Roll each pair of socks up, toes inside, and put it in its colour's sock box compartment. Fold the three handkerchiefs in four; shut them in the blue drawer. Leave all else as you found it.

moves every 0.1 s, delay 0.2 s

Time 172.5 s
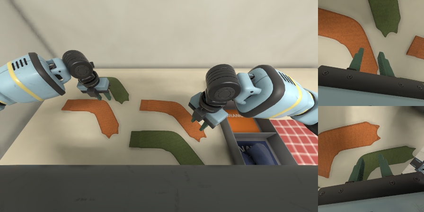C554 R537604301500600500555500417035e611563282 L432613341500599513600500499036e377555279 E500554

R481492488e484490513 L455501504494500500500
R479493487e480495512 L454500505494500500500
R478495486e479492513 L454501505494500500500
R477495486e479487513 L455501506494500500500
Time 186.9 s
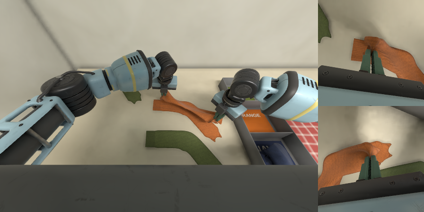C554 R566619314500600500549500413003e627560267 L507621351502598519600500492005e440561302 E500554

R496519492 L496520492497500500500
R496519493 L496520493497500500500
R497516494 L497516495498500500500
R498512496 L498512496498500500500
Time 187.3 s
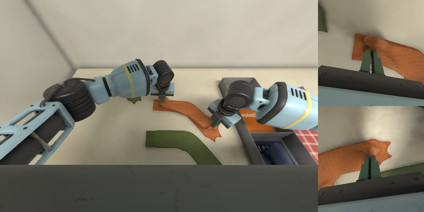C554 R564628310500600500549500413003e627564266 L505629348502599515600500492005e438566301 E500554

R499506498 L499506498
hold
hold
hold
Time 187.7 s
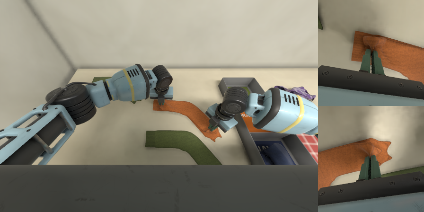C554 R564631309500600500549500413003e627565265 L505632347502599514600499492005e438568300 E500554

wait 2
R499502500 L500502500
R499505500 L500504499
R499506499 L499506499500500501500
R500506499 L499505499
R500506499 L500505499
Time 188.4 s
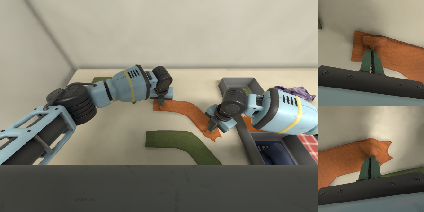C554 R564632309500600500549500413003e626566266 L505633347501599514600500492005e438568300 E500554

R499505499 L500504500
R499503500 L500503500
hold
hold
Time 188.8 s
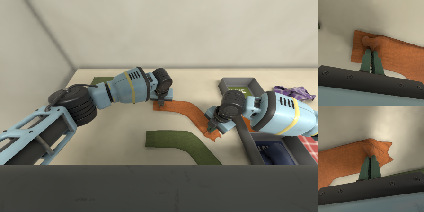C554 R563634309500600500549500413003e626567265 L504635347501599514600500492005e438569299 E500554

hold
R501500499500500500510 L499500500501500500503
R502500497500501500515 L497500501501500500513
R503500496 L495501501500500500500
R503500495500500500512 L495501501500500500512
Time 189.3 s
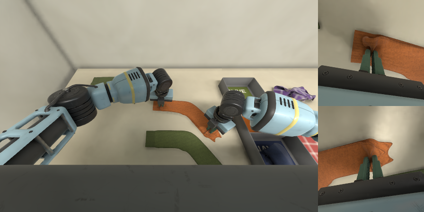C554 R564634308500600500549500413018e626567265 L504635347501599514600500492018e438569299 E500554

R503500494 L494500501
R503500494500500500506 L494500500500500500506
R503500495 L495500500e495497501
R502500497 L497500500
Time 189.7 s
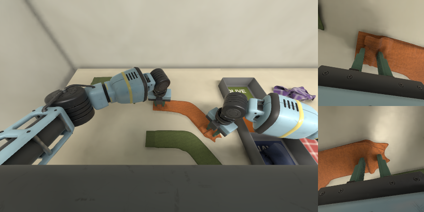C554 R565634306500600500549500413036e628567263 L502635347501599514600500492036e435570299 E500554

L498500501
hold
R500500500
hold
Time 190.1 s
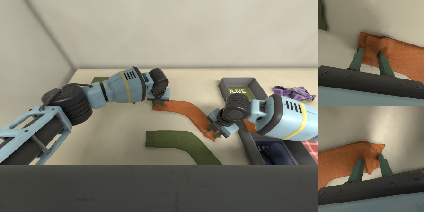C554 R565634305500600500548500412036e628566262 L501635347501599514600500492036e435569300 E500554

L500499500
R500499500 L500489500
R500497500500500500503 L499478500500501499500
R500494500501500501500 L496468500499501499500
R500493500 L492463499498501500500
R500494500502499501500 L485463498498501500500
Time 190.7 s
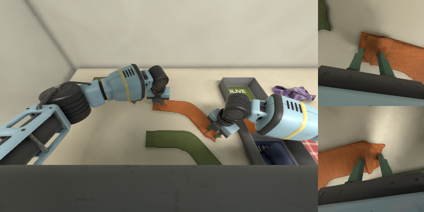C554 R565634305500600500548500413038e629566262 L500631347501599514600500492036e433567300 E500554

R500497500 L478468496497502500500e478482502
R501499499502500501500 L468472494496503501500e471483499
R501499499502500501500 L461473493496503501500e465485496
R502500498502500501500 L454476492496503500500e460489493
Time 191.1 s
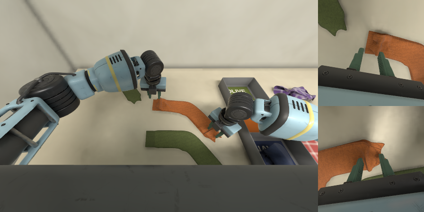C554 R565632305499600503549503413039e630565261 L493614346502599511599500489036e422558301 E500554

R502500498502500501503 L450478491496502500500e457490489
R502500497502500501500 L448481491496502501500e459491486
R502500497502500501500 L447484491496503501500e460491484
R503501497502500501500 L449488492496503501500
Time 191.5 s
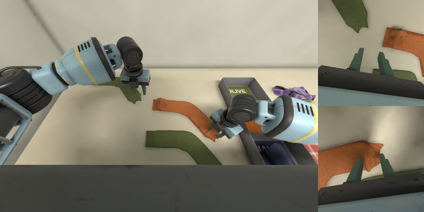C554 R566631304497600506549507413042e632564258 L473604343501600505599499485036e405553297 E500554

R503501498502500501500 L451491493496503501500
R502500499502500501500 L453493494498505500500
R501500499501500501500 L453495495499506500500
R500501499501500501500 L453496496500506501500
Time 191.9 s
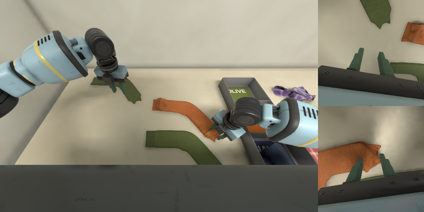C554 R567632303496599509549510413042e633564256 L451599340500600500598500480036e389551289 E500554

R500503500 L453497497500506501500e474493479
R500505500 L453498497500506500500
R500506500e499499502 L454498497500506500500
R500505500 L462498498500505500500
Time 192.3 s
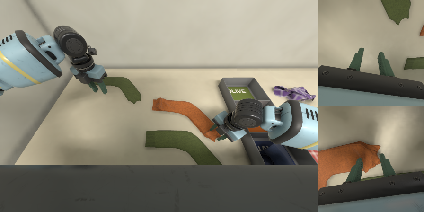C554 R568632303494599510549512414042e634564255 L433597339500600500596500472036e380550282 E500554

R500503500 L472499499500504500500
R500502500 L485500499
R500501500
L500500500
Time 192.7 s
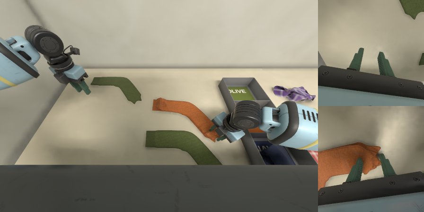C554 R567634303494599510549512414042e633564255 L416597338501600500593499464036e372549274 E500554

hold
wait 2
R500501500
R500502500
R500502500
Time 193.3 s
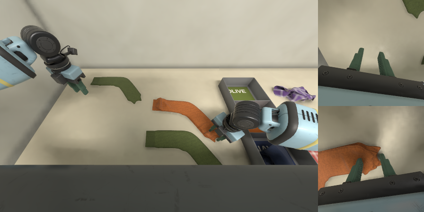C554 R567635303494599510549512414042e633564255 L415597338501600500593499465036e372549274 E500554

R500502501
R500503501
R500503500
R499503501500500500492
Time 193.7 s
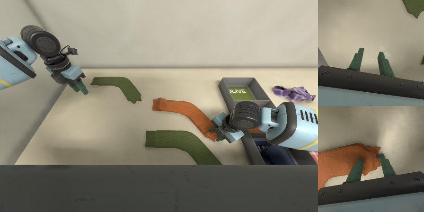C554 R567635303494599510549512414042e633564255 L415597338501600500593499465036e372549274 E500554

hold
R498503503500500501490
R498502504500500501492
R497502505501500501490
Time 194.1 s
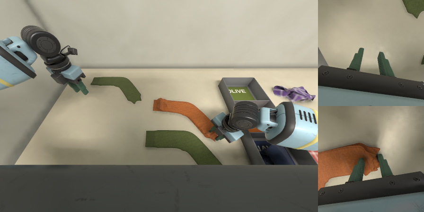C554 R567636303495599510549511413032e633565256 L415597338501600500593499465036e372549274 E500554

R498501504
R498502503500500500490
R498502503500500500490
R499502502500500500494
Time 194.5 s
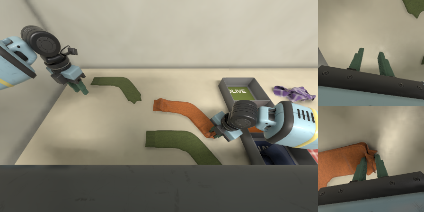C554 R567635305494599510549512413016e633565257 L415597338501600500593499465036e372549274 E500554

R499502502500500500494
R499502502
hold
R500503501
